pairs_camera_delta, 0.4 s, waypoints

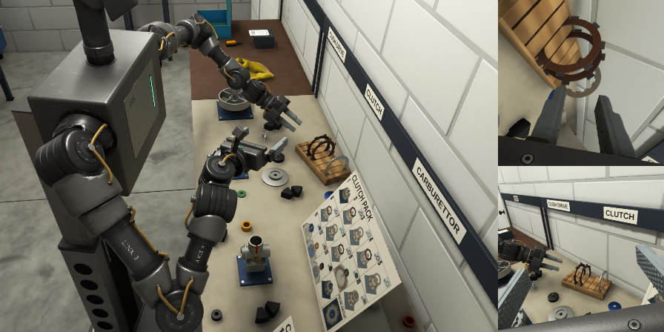R 40 -76 1110, 55 -48 68, 83 26 -49, 110. L 181 -158 1637, 77 63 5, 50 -57 -65, 31. Base. Camera 1105, 3 -76 -65

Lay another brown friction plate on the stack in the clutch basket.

R: position x=+0 y=+0 z=+0 | L: position x=+76 y=-6 z=+36 rotation rx=-19.5 ry=-17.9 rz=+0.8
